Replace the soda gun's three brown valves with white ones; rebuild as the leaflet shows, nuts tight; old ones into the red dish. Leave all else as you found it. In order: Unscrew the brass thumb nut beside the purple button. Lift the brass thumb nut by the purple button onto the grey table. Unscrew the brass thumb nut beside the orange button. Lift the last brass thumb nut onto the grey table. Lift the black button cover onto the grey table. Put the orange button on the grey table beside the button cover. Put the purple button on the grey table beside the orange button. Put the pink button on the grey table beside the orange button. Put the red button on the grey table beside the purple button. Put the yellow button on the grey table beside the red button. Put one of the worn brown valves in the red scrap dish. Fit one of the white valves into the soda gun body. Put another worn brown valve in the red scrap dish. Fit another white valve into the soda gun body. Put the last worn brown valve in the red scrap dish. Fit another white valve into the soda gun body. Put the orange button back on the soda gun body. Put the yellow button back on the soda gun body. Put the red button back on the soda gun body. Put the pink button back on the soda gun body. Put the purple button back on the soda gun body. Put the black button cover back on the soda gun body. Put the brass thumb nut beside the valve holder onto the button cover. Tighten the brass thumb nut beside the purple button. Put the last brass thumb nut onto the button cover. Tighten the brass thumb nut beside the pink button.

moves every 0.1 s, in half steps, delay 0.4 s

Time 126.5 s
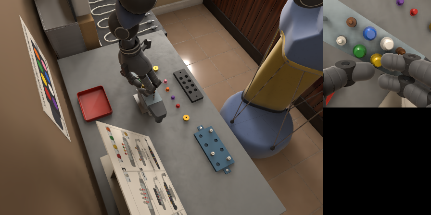C560 R491656360515599497580486442004t500486660i515514661m485511660e521538461

R503496503t500505497
R503486503t500505497
R504474501
R513462500500492500500m500499500
R528458500500482500500
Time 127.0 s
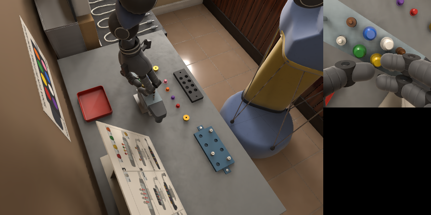C560 R491656360515599497580486442003t500486659i515513661m485508659e521538461

R561472498500470500500
R589492495500460500500t500505498i500494497
R603512494503458500500
R606526493501458498500
R604540492501460498500
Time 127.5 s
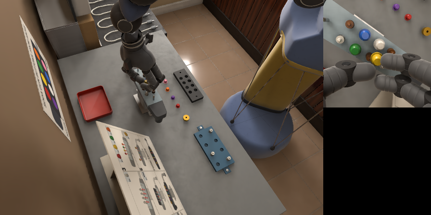C560 R495649360515599498585486449001t500487658i515513661m485507658e523534461

R598552494500464500500
R589566495498468499500
R578576496498472499500
R562586496500476497500
R548590498498480499500
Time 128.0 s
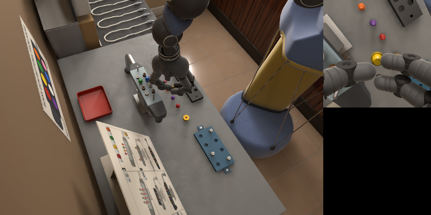C560 R520655358514599505598487483001t500487659i515513661m485507658e525530457

R531586500498488499500
R519576502498494499500
R507556501
R504536501
R503516500497500500500
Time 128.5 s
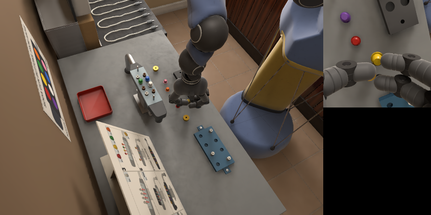C560 R537677357513599509599486505001t500487659i515513661m485507658e522535446

hold
hold
hold
hold
R502500501
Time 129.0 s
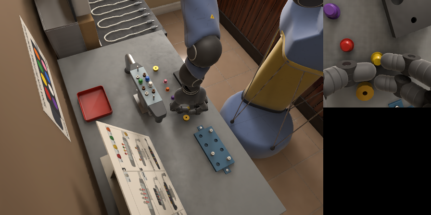C560 R538689357514599508599486507001t500487659i515513661m485507658e518541440

R502502501
R502504501
R503504500
R502496501
R502494501
hold
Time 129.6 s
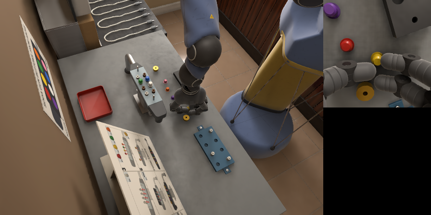C560 R538689357514599508599486507001t500487659i515513661m485507658e518541441

hold
hold
hold
Rt500503499i500495498
Rt500501500i500498500
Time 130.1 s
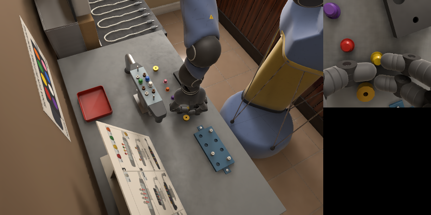C560 R538689357514599508599486507000t500487659i515514661m485507658e518541441

Rt500499500i500501500m500501500
Rt500498499i500503500m500503500
Rt500496499i500505500m500504500
Rt500496500i500503500m500507501
Rt500497500i500501500m500506501
Ri500499499
R504494501
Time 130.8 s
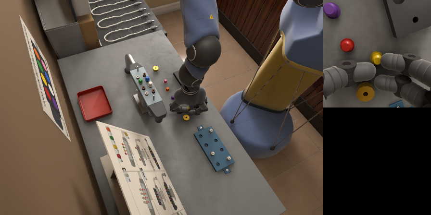C560 R538689357514599508599486507002t500486659i515514661m485508658e518541441

R504480501m500501501
R502462501
R499434502500504500500
R493412502502510501500m500501500
R479398504503516500500
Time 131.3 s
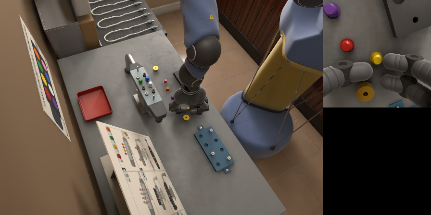C560 R538689357514599508599486507011t500482659i515516660m485515659e518541441

R462396505504522498500
R441402506504530498500
R425412506504536498500
R408428508504540498500
R398444508505542497500
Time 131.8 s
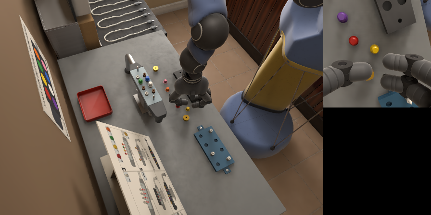C560 R536672357514599507599486500011t500482659i515516660m485516660e522534449

R390462508505544497500
R393476508504542498500
R404490510504538498500
R424502508503532500500
R449510505503524500500
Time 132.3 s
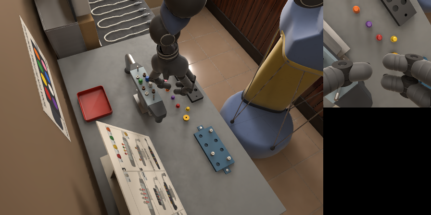C560 R516651358519598504594483469011t500482659i515516660m485516660e525531458

R471514504502516501500
R487508503
hold
hold
hold
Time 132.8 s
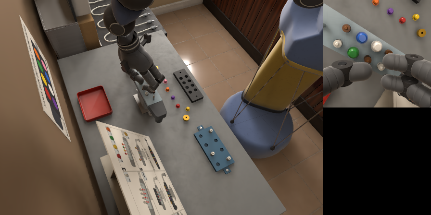C560 R493650360523597501579482441011t500482659i515516660m485516660e523534456

hold
R503500500
R503510500
R503520500
R502522501
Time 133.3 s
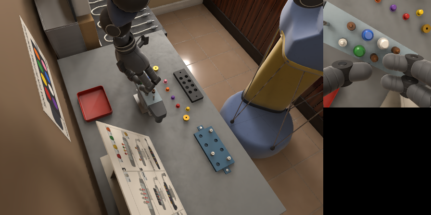C560 R491651360522598500577483439011t500482659i515516660m485516660e522535456

R502518501500500500500
R503514503
R504512501
hold
hold
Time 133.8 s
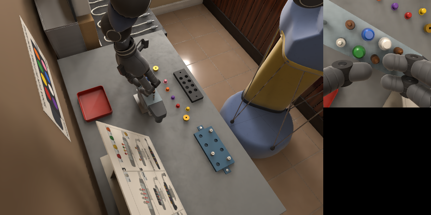C560 R491655360522598500577483439011t500482659i515516660m485516660e521537455

hold
Rt500504500i500496500m500496500
Rt500505500i500495500m500495500
Rt500505500i500495500m500495500
Rt500504500i500495500m500495500
Rt500499500i500500499m500495500
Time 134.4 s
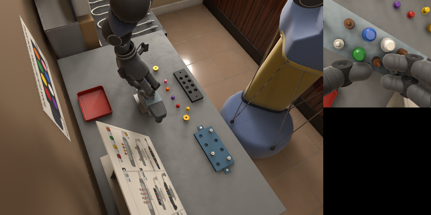C560 R491658360522598500577483439011t500482659i515516660m485516660e520539455

Rt500500499i500498499m500500499
Rt500502498i500497498m500500499
Rt500505497i500496498m500499498
hold
Rt500505497i500495498m500498499
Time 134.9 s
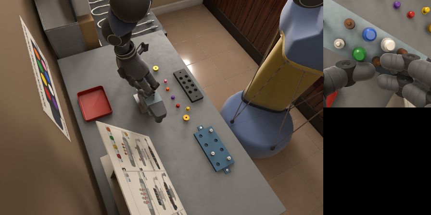C560 R491658360522598500577483439003t500486660i515513661m485509660e520538455

hold
Rm500499500
Ri500494497
hold
R503486503
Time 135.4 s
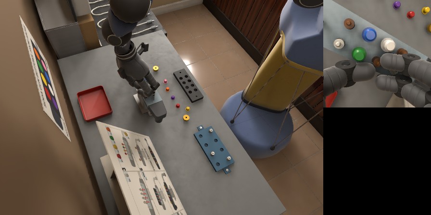C560 R491658360522598500577483439002t500486659i515513661m485508658e520539455

R503474503
R502462501
R499456502500498500500
R479458504500484500500
R456472510500468500500
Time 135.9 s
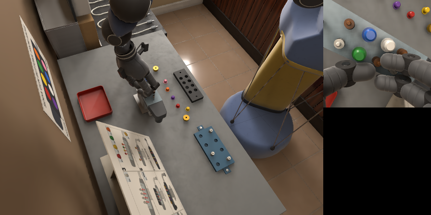C560 R491658360522598500577483439001t500486659i515513661m485507658e520538455

R426498515500458500500
R408522518502456501500
R404540520502458501500
R405548521500460503500
R410556522499462502500
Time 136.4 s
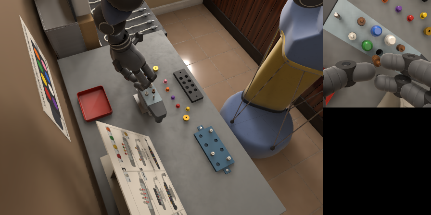C560 R487649361522597502583482448001t500486658i515513661m485507658e524531451

R414560520499462502500
R417568520500464503500
R425572516499466504500
R441572516499472504500
R457568514499478504500
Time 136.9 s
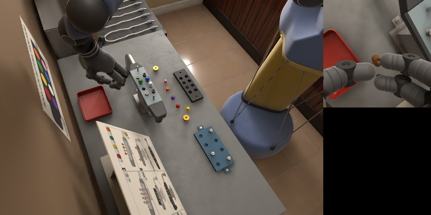C560 R462659366521597511596481482001t500486658i515513661m485507658e524532429

R475554508499488504500
R491542505
R499528502
R503520503499500502500
hold
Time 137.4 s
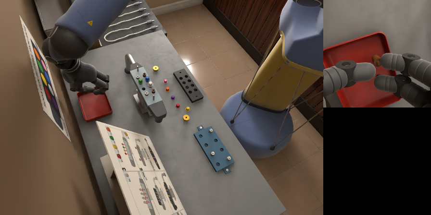C560 R444678370517597516598481509001t500486658i515513661m485507658e520544413

Rt500504498i500493496
hold
hold
Rt500502499i500496498
Rt500500499i500500501
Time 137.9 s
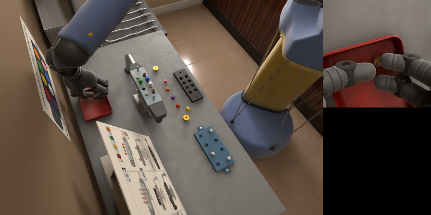C560 R442686370516597516598482511001t500487658i515513661m485507658e519548412

Rt500498500i500502500m500502500
Rt500497500i500503500m500503500
Rt500496500i500504500m500504500
Ri500502500m500506501
Rt500499500i500501499m500506501
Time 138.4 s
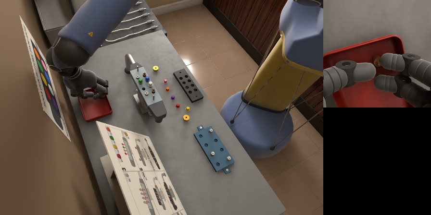C560 R442686370516597516598483511001t500487658i515513661m485507658e519548412

hold
R503488503i500499499m500503501
R503474503m500501501
R506452502
R512428502500502500500
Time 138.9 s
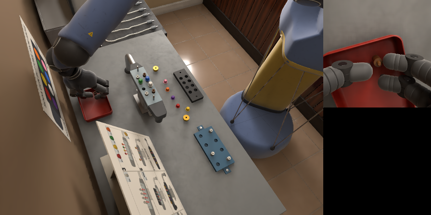C560 R442686370516597516598483511010t500483658i515517661m485513659e519548412

R527410501500504500500
R550404502500506500500
R571410501501506498500
R589424498501508498500
R600440494501508498500
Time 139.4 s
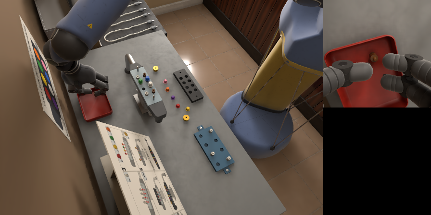C560 R443678370515598516598483511011t500483658i515516660m485516660e521543414

R606452493501508498500
R611462490503508497500
R614470487503508497500
R618476485500508497500
R616482484500508497500
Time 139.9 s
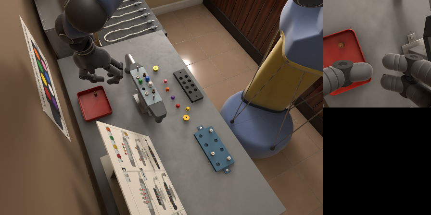C560 R464656369515598514599484504010t500483658i515516660m485516660e529523431

R616488481500510497500
R617494477503510497500
R615500473500508497500
R616504468500508497500
R613510466500510497500
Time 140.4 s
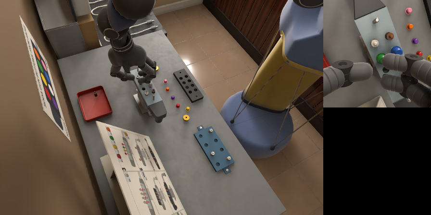C560 R489650366516598513599484498010t500483658i515516660m485516660e531519442

R611514462500510497500
R607522458500510497500
R603526455500510497500
R603536450500512497500
R593542446498512499500
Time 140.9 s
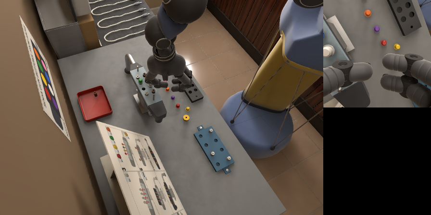C560 R521651357518598512598484489010t500483658i515516660m485516660e530520446

R585552443497512497500
R576562441497510497500
R559568447497510497500
R540568458498508499500
R524560471497506497500
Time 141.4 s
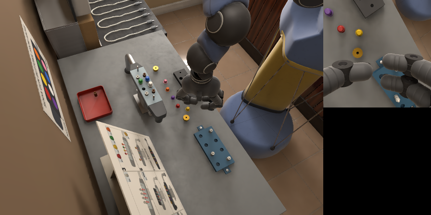C560 R544659345519598511597484480010t500483658i515516660m485516660e528523436

R515548484
R507530495
hold
hold
hold
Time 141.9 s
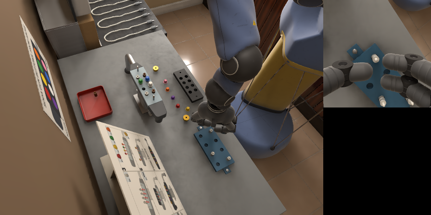C560 R557677333520597510595483473010t500483658i515516660m485516660e526532417

R500512500
R500526500499502502500
R501528498
R503518500
R502508501
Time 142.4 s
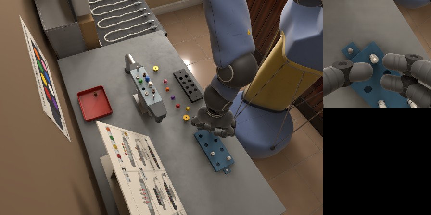C560 R558680332521597509595482473010t500483658i515516660m485516660e525533417

hold
hold
hold
Rt500505500i500495500m500495500
hold
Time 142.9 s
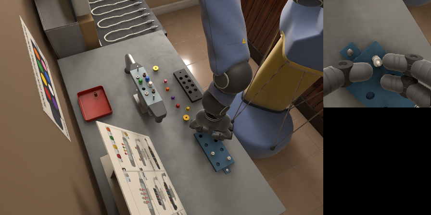C560 R557686332520598508595483473010t500483658i515516660m485516660e524536414

Ri500495500m500495500
Rt500499501i500499500m500495500
Rt500499500m500500499
Rt500502499i500497498m500499499
Rt500505497i500495497m500498498
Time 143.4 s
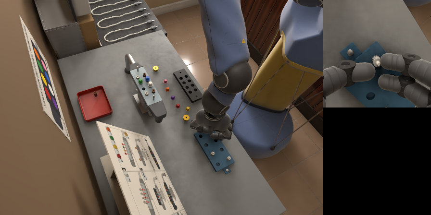C560 R557686332520598508595483473004t500486658i515513661m485512660e524536415

hold
Rt500505497m500497499
hold
hold
R504484501i500494497
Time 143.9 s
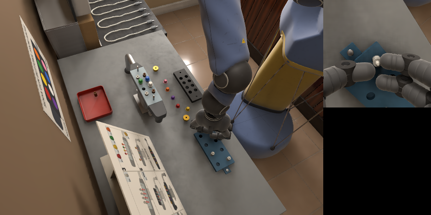C560 R557686332520598508595483473002t500486659i515513660m485509659e524536415

R502468501
R492450506502504501500
R477440512502508501500
R454434522500512500500
R428432532500514500500
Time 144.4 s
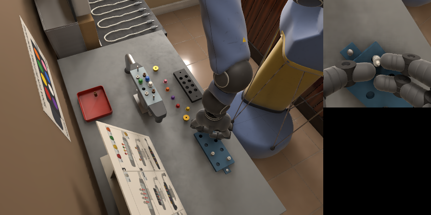C560 R557684332520598508595483473001t500486659i515513661m485507658e524536415

R414434539501516498500
R413440537503514500500
R410442538502514501500
R407444538503514503500
R405446541503514503500
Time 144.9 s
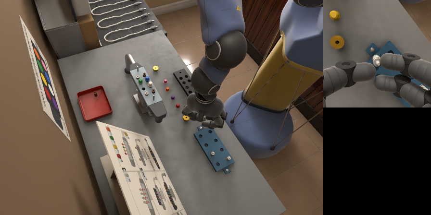C560 R543667338521598505591482463001t500486658i515513661m485506658e524531433

R403450543502514501500
R403456543502514501500
R403460543502514501500
R402468541503516503500
R408480541503514503500
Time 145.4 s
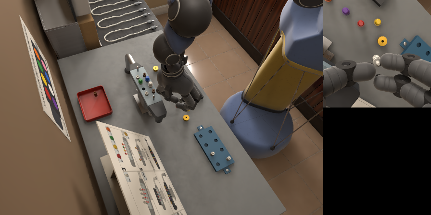C560 R521655347522597503586482452001t500486658i515513661m485506658e524529445

R425504535503512503500
R450522524502508501500
R474528513502504501500
R491522505
R503512503
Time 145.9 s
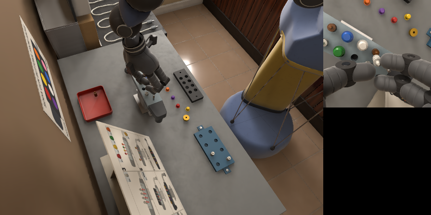C560 R496648358523597501579482441001t500486658i515513661m485506658e525529453

hold
hold
hold
R502496501500500503500
R500498500502500504500
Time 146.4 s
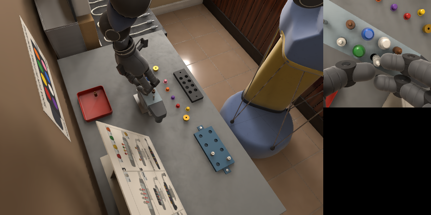C560 R491654360523597501577483439001t500486658i515513661m485506658e523532453

R502500501503502505500
R503502500503502505500
R503502500503500505500
R502502501503500505500
R502502501502500504500
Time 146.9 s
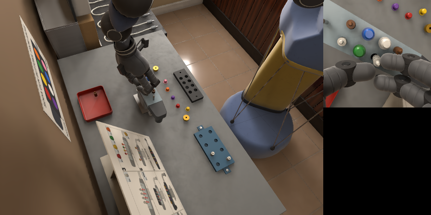C560 R491654360521598502578485439001t500486658i515513661m485506658e524532453

R503502503
R504502501
R504504501
R504506501
R502506501
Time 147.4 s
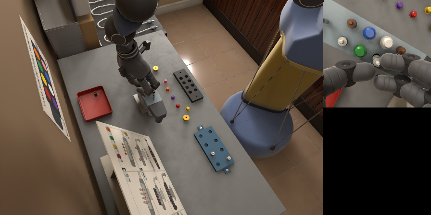C560 R491655360517598504578489438001t500486658i515513661m485506658e524531451

R502506501
hold
hold
R504496501
hold
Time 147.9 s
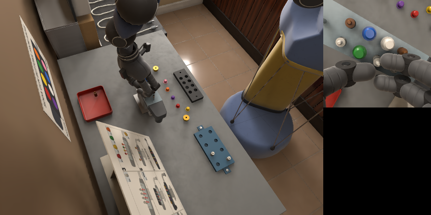C560 R491658360517598504578489438001t500486658i515513661m485506658e523532451

hold
hold
Rt500502499i500496498
Rt500500499i500499500
Rt500498500i500502500m500502500
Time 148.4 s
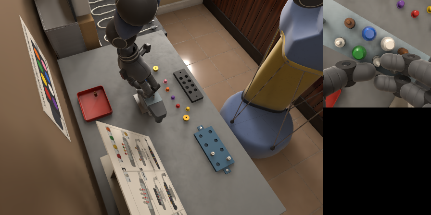C560 R491658360517598504578489438001t500487658i515513661m485506658e523532450

Rt500497500i500503500m500503500
Rt500496500i500504500m500505500
Rt500498500i500502500m500507501
Rt500499500
Rm500504501
R502488501m500502501
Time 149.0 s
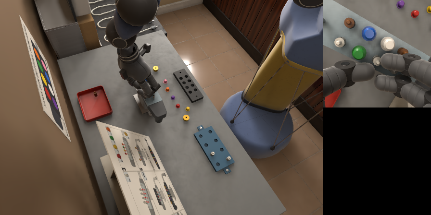C560 R491658360517598504578489438004t500485658i515514661m485508658e523532451

R502472501m500502501
R504462501499488502500i500500499
R510464500499466502500
R520470498499438504500
R529480493499412504500
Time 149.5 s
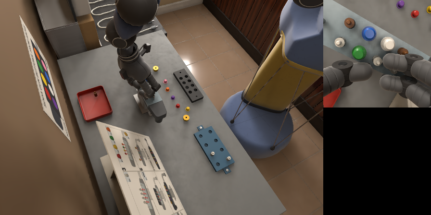C560 R491658360517598504578489438010t500483658i515516661m485515659e523532451

R535488492496396505500
R539492493495390503500
R538496495493396502500
R534498497494408501500
R525502497496428499500
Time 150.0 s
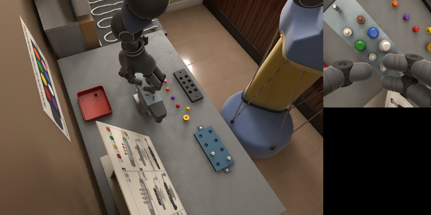C560 R494651359512599509596491475011t500483658i515516660m485516660e530521445

R517504498497450500500
R511504499497472500500
hold
hold
R503496503500500500500
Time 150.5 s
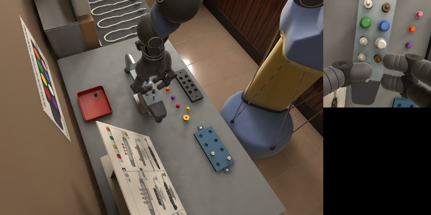C560 R502651358502599511582492557011t500483658i515516660m485516660e538510440

hold
hold
R503508500
R504520501
R503524503
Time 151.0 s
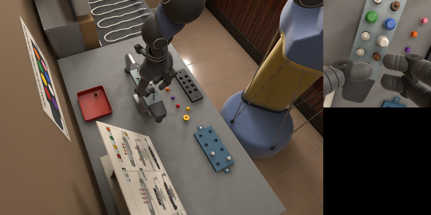C560 R503652357501600510574493567011t500483658i515516660m485516660e539509440

R502518501
R503514500
R503510500
hold
hold
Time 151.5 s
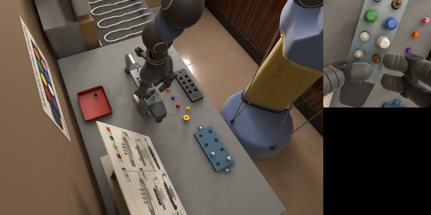C560 R503655357501599510574493567011t500483658i515516660m485516660e537511439

hold
R503498503t500505500i500495500m500495500
hold
Rm500495500
Rt500499500i500499500m500495500
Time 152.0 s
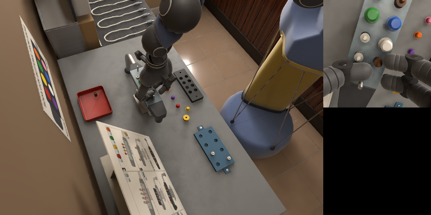C560 R503658357501599510574493567011t500483658i515516660m485516660e536512438

Ri500500499m500495500
Rt500501499i500498499m500500499
Rt500504498i500496498m500499498
Rt500506497i500495498m500499498
hold
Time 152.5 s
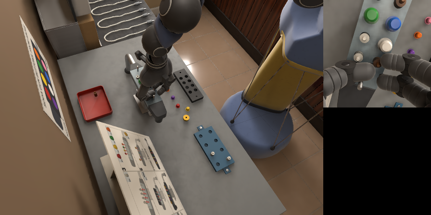C560 R503658357501599510574493567003t500486659i515513660m485510660e536512439

Rt500505498
R503496500
Ri500494497
Ri500493497m500499500
R503492503
